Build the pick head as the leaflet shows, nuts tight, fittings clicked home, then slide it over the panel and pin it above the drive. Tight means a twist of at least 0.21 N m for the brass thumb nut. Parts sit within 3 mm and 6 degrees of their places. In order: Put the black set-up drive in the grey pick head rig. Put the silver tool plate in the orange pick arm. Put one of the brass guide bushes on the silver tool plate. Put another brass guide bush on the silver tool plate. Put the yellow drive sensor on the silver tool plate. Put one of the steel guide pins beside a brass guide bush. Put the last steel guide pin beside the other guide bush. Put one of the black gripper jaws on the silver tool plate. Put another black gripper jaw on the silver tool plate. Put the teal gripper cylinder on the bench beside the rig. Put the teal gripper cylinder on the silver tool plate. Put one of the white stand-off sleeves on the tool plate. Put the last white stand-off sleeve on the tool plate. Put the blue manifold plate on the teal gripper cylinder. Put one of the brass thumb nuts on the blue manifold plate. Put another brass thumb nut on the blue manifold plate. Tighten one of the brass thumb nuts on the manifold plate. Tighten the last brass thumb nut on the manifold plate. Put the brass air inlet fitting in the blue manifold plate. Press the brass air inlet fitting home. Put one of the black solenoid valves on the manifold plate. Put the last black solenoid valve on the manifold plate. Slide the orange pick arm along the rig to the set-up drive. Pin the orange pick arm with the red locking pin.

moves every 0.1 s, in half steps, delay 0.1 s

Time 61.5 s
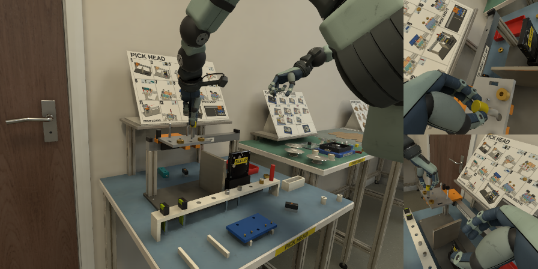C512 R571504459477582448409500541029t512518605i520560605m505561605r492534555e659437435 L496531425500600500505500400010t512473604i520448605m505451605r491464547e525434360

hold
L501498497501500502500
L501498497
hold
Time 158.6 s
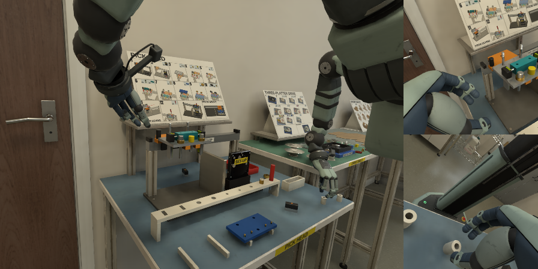C512 R618590446500600500511500401030t512518605i520561605m505561605r492534555e610479450 L468524383547582533558499419030t512482604i520439605m506439605r491466555e502446306

R503522501
R501528502
R501526502502500499500
R503516501
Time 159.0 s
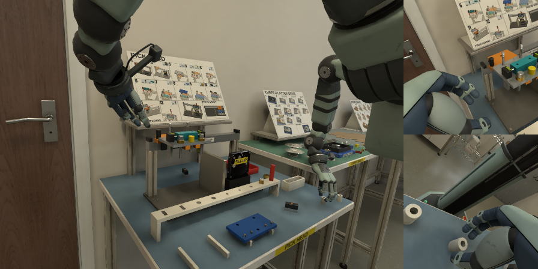C512 R617594446500600500511500401030t512518605i520561605m505561605r492534555e610482450 L468524383547582533558499419030t512482604i520439605m506439605r491466555e502446306

hold
R502500499
R502500499
Rt500502500
Rt500505500i500497500m501496500
Rt500508500i500493500m501493500
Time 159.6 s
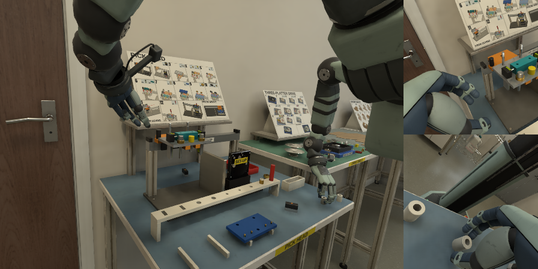C512 R617596446501600500511500401029t512519605i520561605m505561605r492534555e610484450 L468524383547582533558499419030t512482604i520439605m506439605r491466555e502446306

Rt500506500i500490500m500490500
Rt500505500i500491500m500495500
Rt500505500i500495500m500495500
Rt500502499i499500500m500499499
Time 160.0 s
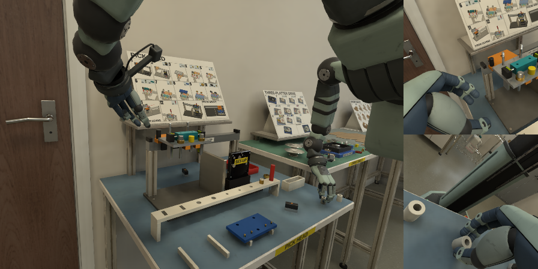C512 R617596446501600500511500401013t512526605i520551605m505552605r492534555e610484450 L468524383547582533558499419030t512482604i520439605m506439605r491466555e502446306

Rt501507498i499499499m500497499r500500499
Rt501511496i499496498m499495497r500500497
Rt501512496i499494498m500494498
Rt501512496i499494498m500493497
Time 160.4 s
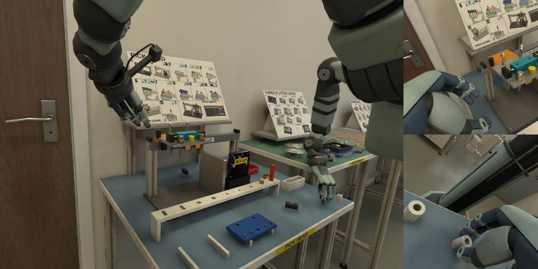C512 R617596446501600500511500401011t513528604i520551605m505552605r492534554e610484450 L468524383547582533558499419030t512482604i520439605m506439605r491466555e502446306

Rm500494498r500500498e510496506
Ri499494498r500500498e523492512
Rr500500498e532490516
Re531490514
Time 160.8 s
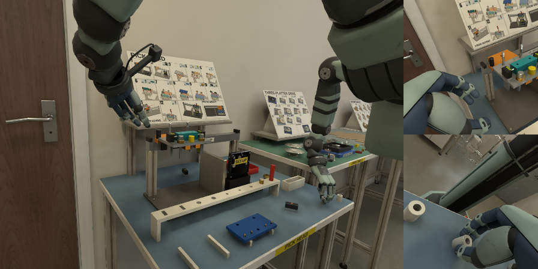C512 R617596446501600500511500401010t513529604i520551605m505551605r492534551e614482452 L468524383547582533558499419030t512482604i520439605m506439605r491466555e502446306

R499494498500504500500r500500498
R489484497500512500500e523482507
R468470498500522500500
R441456495501530502500r500501498
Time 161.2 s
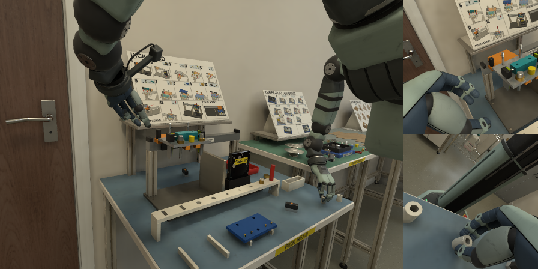C512 R616594446501600500505500400010t513529604i520551605m505551605r492534549e619478454 L468524383547582533558499419030t512482604i520439605m506439605r491466555e502446306

R420448494501536502500
R410444492500538500500
R408444493498538501500
R409442495498538501500t500510496r499501499
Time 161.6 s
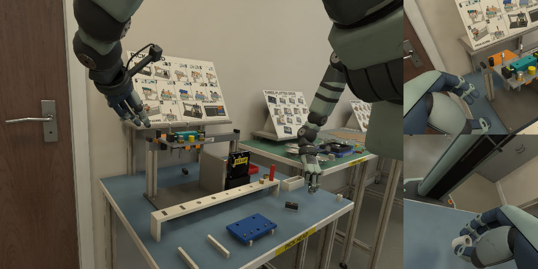C512 R601585445501600501483501401010t513529604i520551605m505551605r492535547e621472453 L468524383547582533558499419030t512482604i520439605m506439605r491466555e502446306

R410440497498538501500
R410438497500540500500
R413436498501540502500
R413436498501540502500
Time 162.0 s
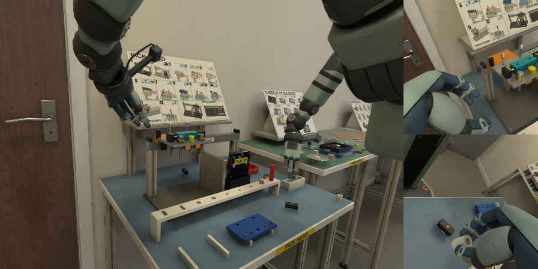C512 R582572444501600500457501410010t512528604i520551605m505551605r491536547e623465452 L468524383547582533558499419030t512482604i520439605m506439605r491466555e502446306

R414436499498540501500
R415434501498540501500
R415434501500540500500
R413434502501538502500
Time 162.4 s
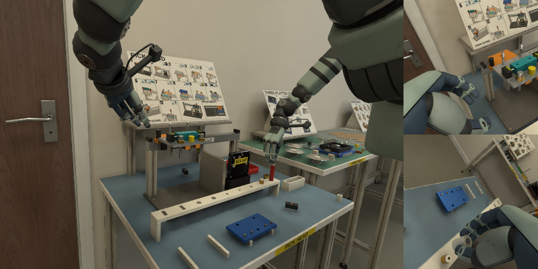C512 R564559444501600500433500426010t512528604i520551605m505551605r491536546e623459449 L468524383547582533558499419030t512482604i520439605m506439605r491466555e502446306

R411436503501538502500
R413438502498538501500
R413440502498538501500
R411440503500536500500e465494479
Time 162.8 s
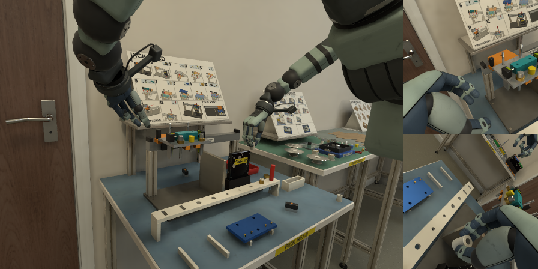C512 R545546444501600500415501447010t512528604i520551605m505551605r491536546e619454445 L468524383547582533558499419030t512482604i520439605m506439605r491466555e502446306

R409442502501534502500
R408446501501534502500
R406452502500534500500
R403454501500532500500
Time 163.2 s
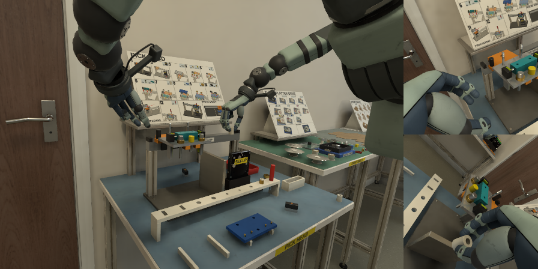C512 R525534445500600499404500471010t512528604i520551605m505551605r491536546e610453440 L468524383547582533558499419030t512482604i520439605m506439605r491466555e502446306

R403458501501532502500
R403462501503532501500
R409472500503532501500
R422484497500530500500
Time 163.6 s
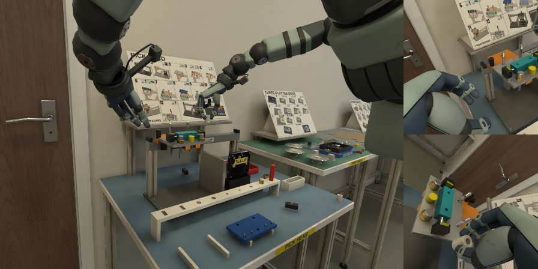C512 R504526445501600499400501494010t512528604i520551605m505551605r491536546e596457430 L468525383547582533558499419030t512482604i520439605m506439605r491466555e502446306

R443494498501526502500t500510497m500493497
R467504499501520502500
R487506498501514502500
R500504500
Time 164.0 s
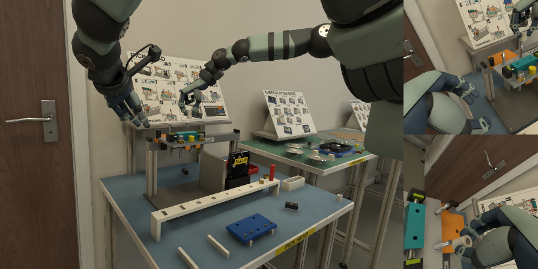C512 R491524444501600499401501513010t512528604i520551605m505551605r491536546e585468421 L468525383547582533558499419030t512482604i520439605m506439605r491466555e502446306

R504500500503502501500
hold
hold
hold
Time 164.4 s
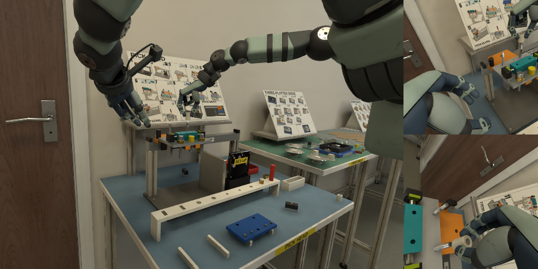C512 R490525444501600500401501516010t512528604i520550605m506551605r491536546e584469420 L468524383547582533558499419030t512482604i520439605m506439605r491466555e502446306

hold
R508496498
hold
hold
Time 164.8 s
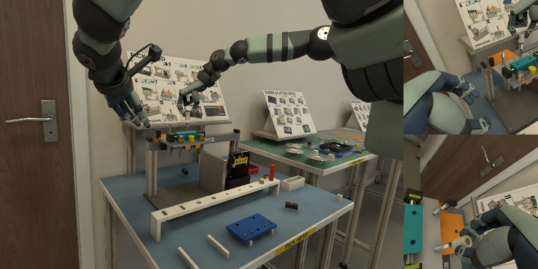C512 R490525444501600500401501516010t512528604i520550605m506551605r491536546e584468420 L468524383547582533558499419030t512482604i520439605m506439605r491466555e502446306

hold
R506500499
R507502496502500503500
R507504492504500507500
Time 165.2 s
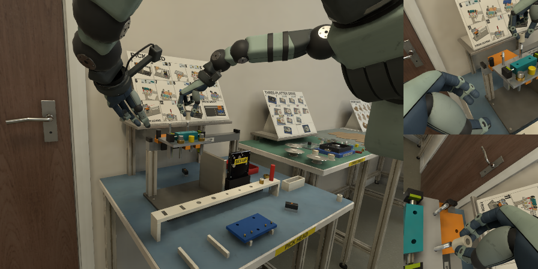C512 R490525444500600500401500516010t512528604i520550605m506551605r491536546e584467420 L468525383547582533558499419030t512482604i520439605m506439605r491466555e502446306

R508504490504500507500
R507504492503500505500
hold
R503504498
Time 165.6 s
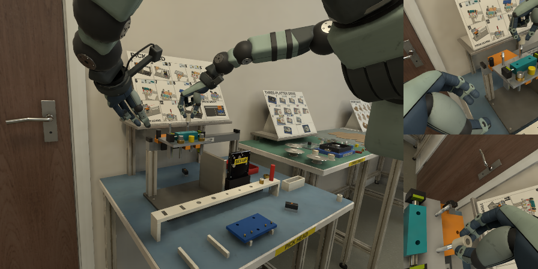C512 R491526442496600503401496516010t512528604i520550605m506551605r491536546e586465421 L468524383547582533558499419030t512482604i520439605m506439605r491466555e502446306

R504502500
R504504500
hold
R506504499
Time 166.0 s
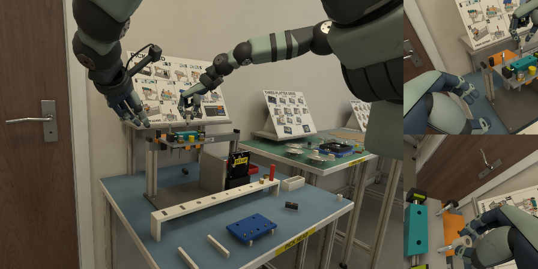C512 R490527443496600503401496516010t512528604i520550605m506551605r491536546e586465422 L468525383547582533558499419030t512482604i520439605m506439605r491466555e502446306

R506506499
R504510500
R504510500
R505510497
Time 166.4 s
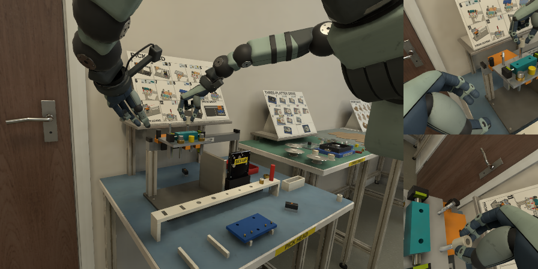C512 R490529443496600502401496516010t512528604i520550605m506551605r491536546e586466422 L468524383547582533558499419030t512482604i520439605m506439605r491466555e502446306

R506508499
R504510500t501510498
R504510500
R505510497
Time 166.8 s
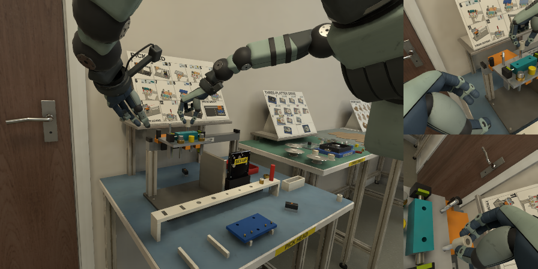C512 R490532443496600503401496516010t512528604i520550605m506551605r491536546e585467422 L468524383547582533558499419030t512482604i520439605m506439605r491466555e502446306

R506508499
R506510499
R506510499
R506510499
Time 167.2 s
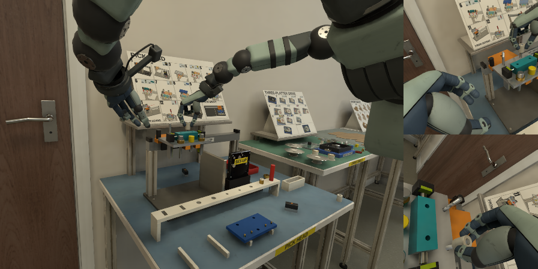C512 R490534443496600502401496516010t512528604i520551605m506551605r491536546e585468422 L468524383547582533558499419030t512482604i520439605m506439605r491466555e502446306

R504510500
R506510499
R506510499
R506510499
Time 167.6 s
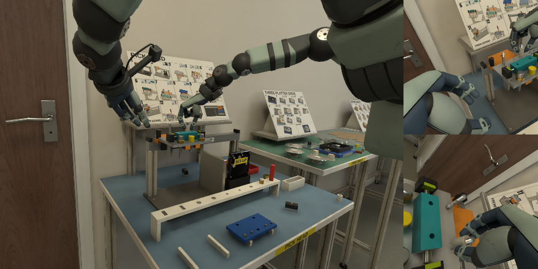C512 R490536443496600503401496516010t512528605i520551605m506551605r491536546e585469423 L468524383547582533558499419030t512482604i520439605m506439605r491466555e502446306

R506510499
R506510499
R506510499
R506508499m499492496
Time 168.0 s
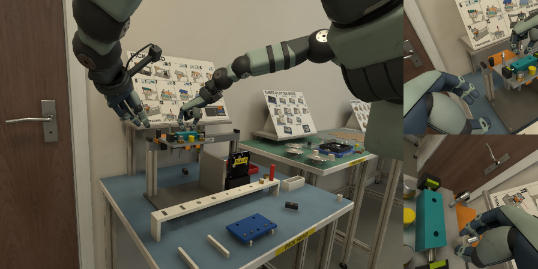C512 R491538443496600502401496516010t512528604i520551605m506551605r491536546e585470423 L468525383547582533558499419030t512482604i520439605m506439605r491466555e502446306

hold
hold
R504498500
hold
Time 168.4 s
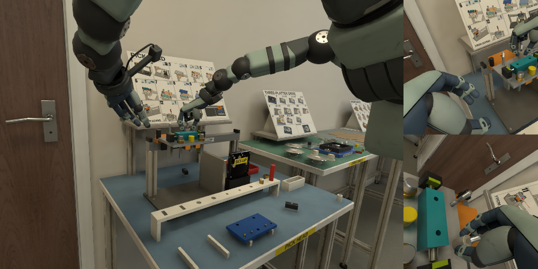C512 R491539443496600503401496516010t512529604i520551605m505551605r491536546e585471423 L468524383547582533558499419030t512482604i520439605m506439605r491466555e502446306

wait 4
Rt501506498i500497499m500495498
Rt500502500i500499500m500499500
Rt500499500i500501500m500501500
hold
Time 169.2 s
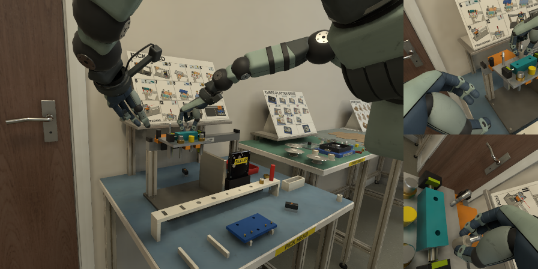C512 R491539443496600502401496516011t512528605i520551605m505552605r491536546e585471423 L468524383547582533558499419030t512482604i520439605m506439605r491466555e502446306

Rt500499500i500501500m500501500
Rt500499500i500501500
Rt500496500i500504500m500504500
Rt500493500i499508500m500507500r500499503
Ri500506500r500499504
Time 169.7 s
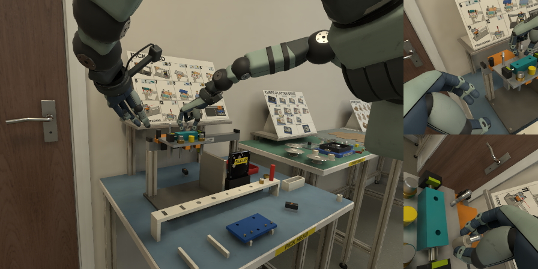C512 R491539443496600502401496516015t512526605i520554605m505554605r491536546e585471423 L468524383547582533558499419030t512482604i520439605m506439605r491466555e502446306

Ri500503500m500503500r500499504
Rr501499505
Ri500499500r501499505
R505492497
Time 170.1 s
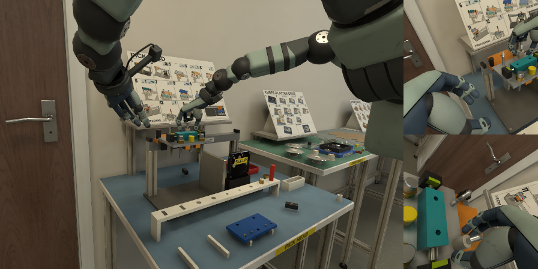C512 R491539443496600502401496516027t512520605i520559605m505559605r491534551e585471423 L468524383547582533558499419030t512482604i520439605m506439605r491466555e502446306

R505474497
R506456499
R516440500500506500500
R532440500500514500500
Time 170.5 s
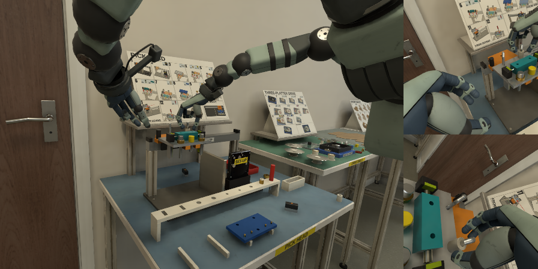C512 R491533442496600503401496516026t512520605i520558605m505559605r492534555e586465422 L468525383547582533558499419030t512482604i520439605m506439605r491466555e502446306

R557458502500526500500
R578482503497536499500
R594504510497542499500
R601520518499546498500
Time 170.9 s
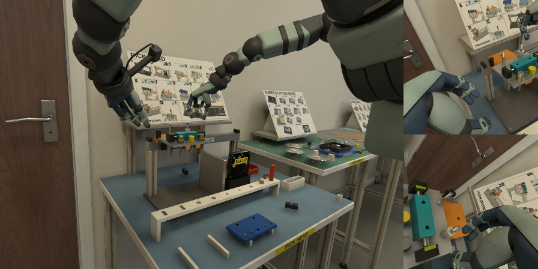C512 R503526443497600503407496536026t512520605i520558605m505559605r492534555e596451425 L468524383547582533558499419030t512482604i520439605m506439605r491466555e502446306

R602530524498548497500
R598530526498550497500
R596530530499552498500
R599530530499552498500
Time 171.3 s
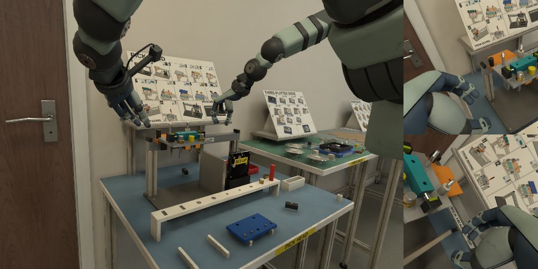C512 R521532448499600502422498563026t512520605i520558605m505559605r492534555e601446427 L468524383547582533558499419030t512482604i520439605m506439605r491466555e502446306

R600526529497552499500
R601524527497552499500e520498518
R603522521497550499500
R604522516497546499500
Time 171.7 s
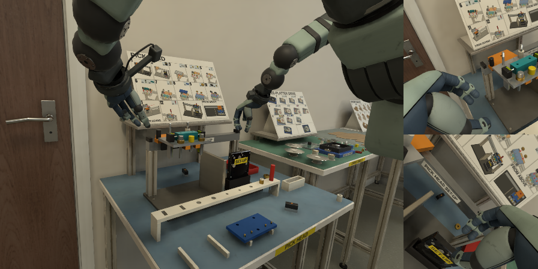C512 R541537454500600501451499587026t512520605i520558605m505559605r492534555e606444430 L468524383547582533558499419030t512482604i520439605m506439605r491466555e502446306

R602518512499542498500
R597516508499536498500
R585510506499526498500
R569508506500518500500
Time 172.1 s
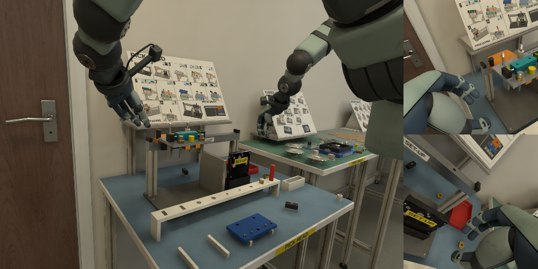C512 R564542457500600500482500598026t512520605i520558605m505559605r492534555e613443433 L468524383547582533558499419030t512482604i520439605m506439605r491466555e502446306

R550506506500512500500
R530504503
R514500501499502498500
hold
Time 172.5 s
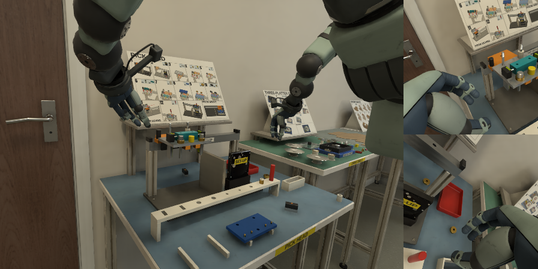C512 R573543459500600500489500599026t512520605i520558605m505559605r492534555e616442434 L468524383547582533558499419030t512482604i520439605m506439605r491466555e502446306

hold
hold
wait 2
R501500502
hold
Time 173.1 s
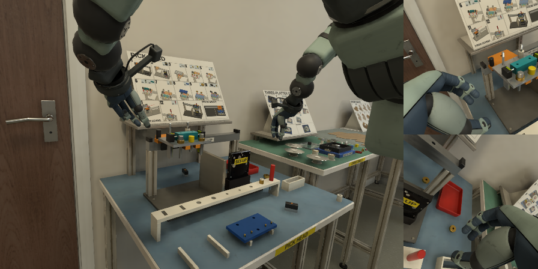C512 R573543459501600500489500599026t512520605i520558605m505559605r492534555e616442434 L468524383547582533558499419030t512482604i520439605m506439605r491466555e502446306

hold
hold
B501502500
B507509500
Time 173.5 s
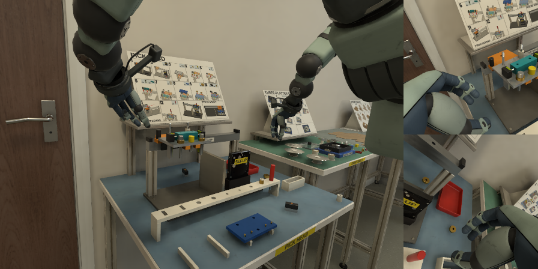C512 R573543459501600500489500599026t512520605i520558605m505559605r492534555e615442434 L468524383547582533558499419030t512482604i520439605m506439605r491466555e502446306

B516522500
B524534500
B530543500
B532545500
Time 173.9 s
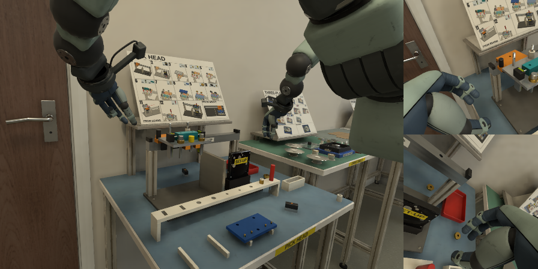C512 R562543459500600500489500599026t512520605i520558605m505559605r492534555e606442435 L457524384547582533558499419030t512482604i520439605m506439605r491466555e492446307

B529541500
B521531499
B512517499
hold
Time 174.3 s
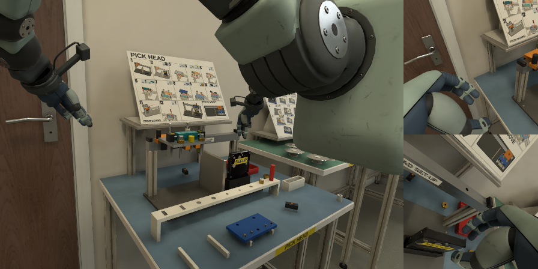C512 R540543459502600500489500599026t512520605i520558605m505559605r492534555e584442434 L435525383548582533558499418030t512482604i520439605m506439605r491466555e471445306

hold
hold
hold
R490502499500500500500
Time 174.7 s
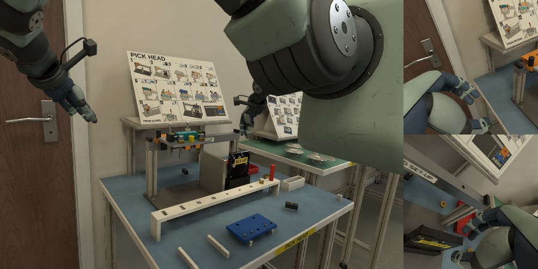C512 R542543459500600500489500599026t512520605i520558605m505559605r492534555e584442434 L438524384547582533558500418030t512482604i520439605m506439605r491466555e471446307

R495500499
hold
hold
hold
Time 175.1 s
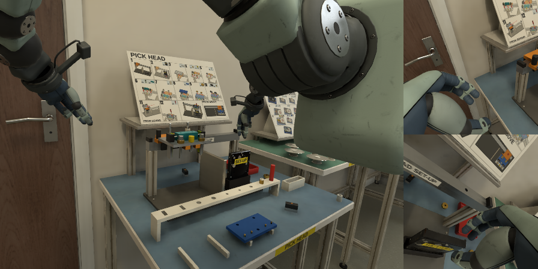C512 R541543459501600500489500599026t512520605i520558605m505559605r492534555e584442434 L436525383547582533558499418030t512482604i520439605m506439605r491466555e470446306

hold
R518506503t500498500i500502500m500501500
R538516506500504500500
R568532509500518500500
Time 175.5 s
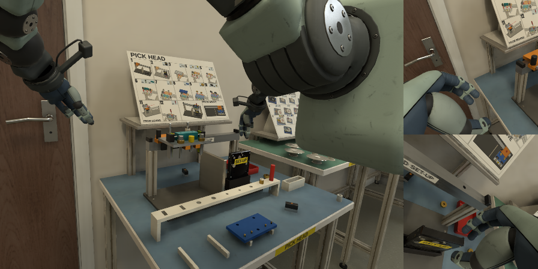C512 R543544460500600500490500599028t512519605i520559605m505560605r492534555e585442435 L436525383547582533558499418030t512482604i520439605m506439605r491466555e470446307

R587544510500534500500
R598552505500548500500
R600552502500554500500
R602550496500556500500
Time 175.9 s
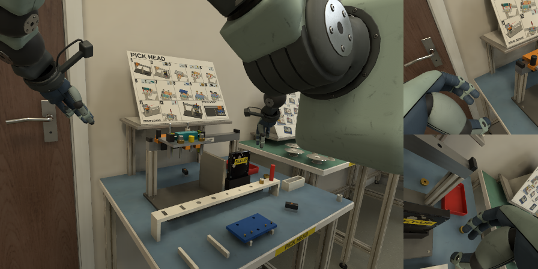C512 R561553461500600500516500599030t512518605i520560605m505560605r492534555e586446439 L437524384547582533558499418030t512482604i520439605m506439605r491466555e471446307

R603546493502556499500
R605544490501556497500
R606542487499554498500
R605542485500552500500e530544536
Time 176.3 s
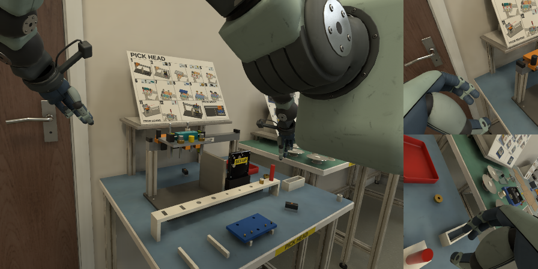C512 R584564460500600500557500582030t512518605i520560605m505560605r492534555e587456446 L437525384547582533558499418030t512482604i520439605m506439605r491466555e470446306

R604542483500550500500
R606542482500546500500
R606540482500544500500
R603542482502544499500
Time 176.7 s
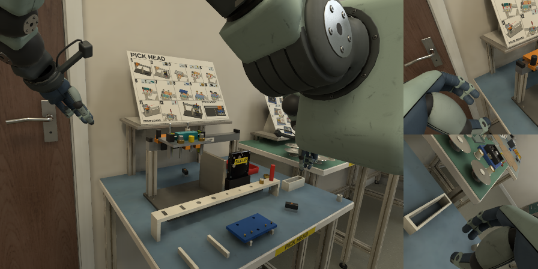C512 R603572457500600500579500561030t512518605i520560605m505560605r492534555e593463452 L437524384547582533558499418030t512482604i520439605m506439605r491466555e471446306

R602544484502542499500
R600546485499540498500
R598548485500540500500
R583546488500536500500
